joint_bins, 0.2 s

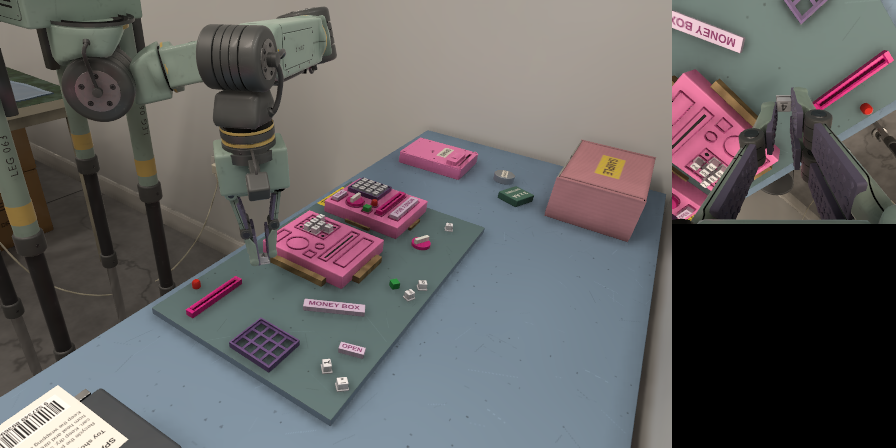R joints -48 102 78 117 78 97 -28, 648 -74 85, 6 6 -100, -67 -74 -8, 11. Torso joints 588. Base. Camera 1010 -476 451, -45 73 -52, 83 55 6

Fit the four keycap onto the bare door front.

110 120 121 139 139 127 210 16 128 128 128 128
